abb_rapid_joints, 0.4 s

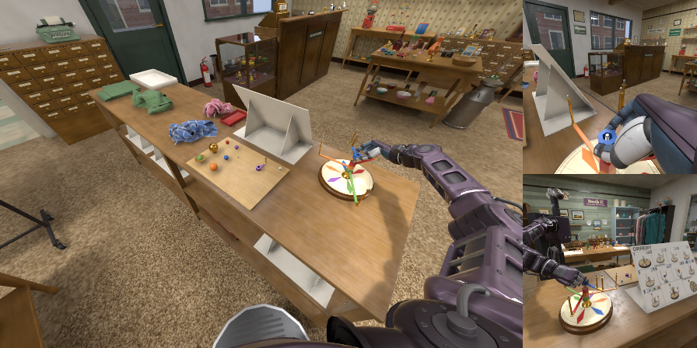R joints 46 66 -45 52 129 -44 -18, 568 -469 146, 31 61 -73, 94 -31 15, 10, tips 14 24 104, 13 54 106, 6 38 53, -9 36 47, -18 35 43. Torso joints 689. Base. Head -10 47. Camera 129 -18 590, 67 -12 -73, -17 -98 0
MoveAbsJ [46.1,66.5,-45.1,52.0,129.2,-43.9,-17.7], vmax, fine, tool0;
g_MoveTo 9.5;
Set_thumb [14.1,24.0,104.2];
Set_index [12.7,54.4,105.5];
Set_middle [5.5,37.8,52.9];
Set_ring [-8.6,35.9,46.7];
Set_little [-18.1,34.6,42.6];
Set_torso [688.8];
Set_base [0.0,0.0,0.0];
Set_head [-10.0,47.0];

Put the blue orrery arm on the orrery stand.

MoveAbsJ [44.0,63.9,-43.4,48.5,130.4,-44.0,-21.8], vmax, fine, tool0;
g_MoveTo 0.0;
Set_thumb [15.0,52.0,92.2];
Set_index [18.5,24.3,90.4];
Set_ring [-8.9,35.3,47.2];
Set_little [-17.8,34.6,42.7];
Set_base [0.1,-0.1,0.0];
